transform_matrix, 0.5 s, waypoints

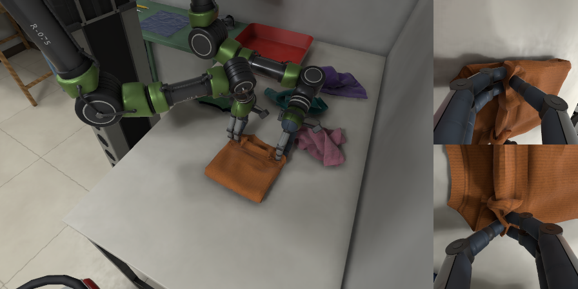R 333 123 39, 5 -25 -97, 12 -96 25, 0, tips 0 -10 145, 12 8 147, -12 7 147. L 483 141 40, 9 -48 -87, 9 -87 49, 2, tips 0 12 145, 12 -7 146, -12 -7 147. Base. Camera 636 -367 659, -41 51 -76, 78 62 0
right matrix: 0.992 0.115 0.047 0.333 0.123 -0.960 -0.250 0.123 0.017 0.254 -0.967 0.039; gripper: 0.000; thumb: 0.000 -0.010 0.145; index: 0.012 0.008 0.147; middle: -0.012 0.007 0.147
left matrix: 0.991 0.091 0.094 0.483 0.125 -0.870 -0.477 0.141 0.039 0.485 -0.874 0.040; gripper: 0.002; thumb: 0.000 0.012 0.145; index: 0.012 -0.007 0.146; middle: -0.012 -0.007 0.147
base: 0.000 0.000 0.000

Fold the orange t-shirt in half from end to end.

right matrix: 0.993 0.114 0.036 0.332 0.119 -0.972 -0.200 0.126 0.012 0.203 -0.979 0.040; gripper: 0.032; thumb: 0.000 -0.025 0.145; index: 0.012 0.024 0.147; middle: -0.012 0.023 0.147
left matrix: 0.992 0.099 0.076 0.483 0.121 -0.913 -0.389 0.143 0.031 0.395 -0.918 0.040; gripper: 0.032; thumb: 0.000 0.025 0.145; index: 0.012 -0.023 0.146; middle: -0.012 -0.024 0.147
